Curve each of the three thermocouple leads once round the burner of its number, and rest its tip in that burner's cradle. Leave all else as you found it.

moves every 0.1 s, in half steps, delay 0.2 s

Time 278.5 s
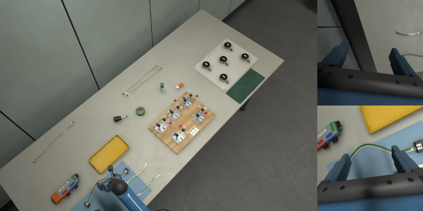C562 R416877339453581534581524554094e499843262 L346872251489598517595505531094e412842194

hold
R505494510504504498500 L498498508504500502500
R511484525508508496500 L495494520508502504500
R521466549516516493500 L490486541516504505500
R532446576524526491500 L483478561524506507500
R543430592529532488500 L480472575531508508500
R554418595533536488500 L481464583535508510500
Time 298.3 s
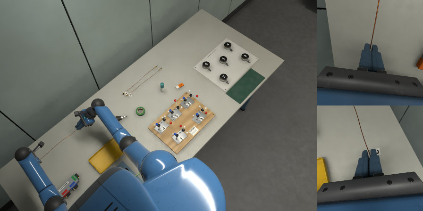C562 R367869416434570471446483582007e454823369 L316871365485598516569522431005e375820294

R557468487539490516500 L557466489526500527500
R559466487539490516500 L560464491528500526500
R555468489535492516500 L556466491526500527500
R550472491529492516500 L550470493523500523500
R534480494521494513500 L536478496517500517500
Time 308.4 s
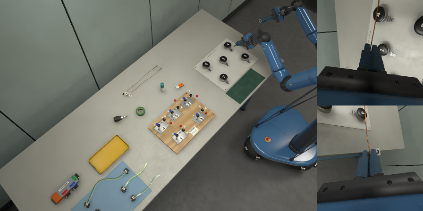C562 R679856618421562500448433553007e764845552 L627858568453575548552567447005e689845475

hold
hold
hold
hold
hold
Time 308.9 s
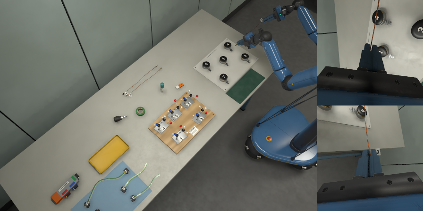C562 R681856619421562500448433553007e767845554 L629858569453575548552567447005e692845477

R502500500 L502500500
R504506498496500498500 L504506496498500496500
R508514494492498494500 L508514492494500492500
R513524487483496491500 L515526487487500489500
R519534483477494487500 L523538483481500483500
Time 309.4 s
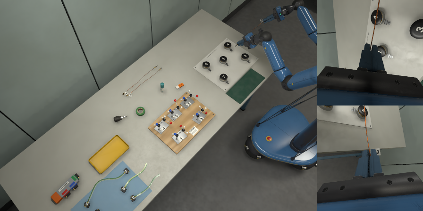C562 R682857618422562499447435555007e767845554 L630859569455576547553565446005e692845477

R527544480471494484500 L529546478477498477500
R531550478467494482500 L533550476474498473500
R531552478467494480500 L533552476472500474500
R531552478467494480500 L533554474472500474500
R531552478465496480500 L533554474474500473500
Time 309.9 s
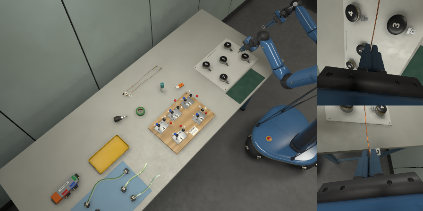C562 R688868613432570478436459565007e766843557 L637870563471591529564541436005e691844479

R531550478467496482500 L533552476474500473500
R529546480471496484500 L531548476477498475500
R525540485475498485500 L527540480479498479500
R517530489481500489500 L519528485485500485500
R510518491488500493500 L512516491491500490500
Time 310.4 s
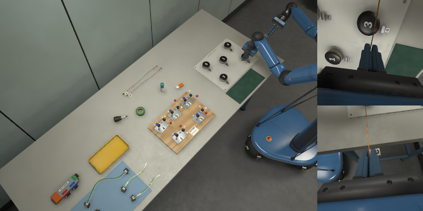C562 R697882608445570454429491570007e765840563 L645885556494600506571509430005e688842484

R504506496 L506506496
R502500498 L502502498
L502500500500500500500
hold
R500502500 L500500500
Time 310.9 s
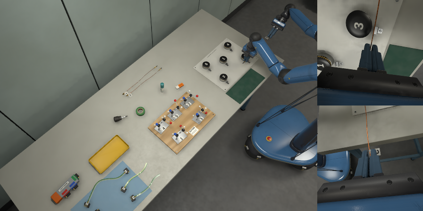C562 R699886606448568448429500570007e764839565 L648888555500600500571500430005e687841486

R500508502500498500500 L500506500
R500514502 L502514502500498500500
R498522502 L500524502
R498526504 L498528502
R496528502 L496528502500502500500
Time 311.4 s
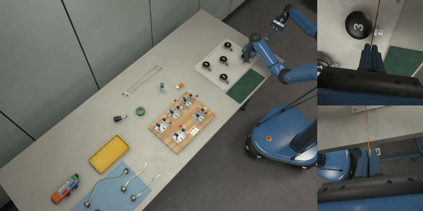C562 R699888607449568448428500570007e764838566 L648891555500600500572500430005e687841486

R496526502 L496524502500506500500
R494518496 L490516501500520500500
R491510490 L484508501502536500500
R489504487 L480504503502548500500
R489500487 L478500505500556500500
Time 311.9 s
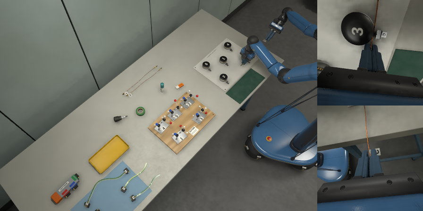C562 R697895607449568448428500570007e763837568 L646897555500600499563499423005e686840486

R489500489 L478498509500558500500
R489500491 L481500513500556500500
R489500491 L485500515500556500500
R491500490 L487498513502558500500
R489498489 L487498511502558500500
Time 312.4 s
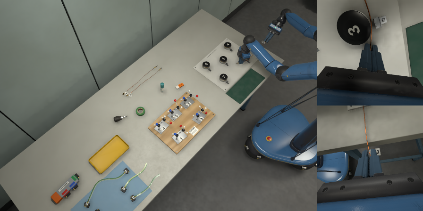C562 R694895604449569448428500570007e762838566 L640898558500600499516499401005e683837489

R487498487 L488498509500558500500
R487500487 L490500507500558500500
R487500485 L490500507500558500500
R485498485 L492500506500558500500
R485498483 L494500504500558500500
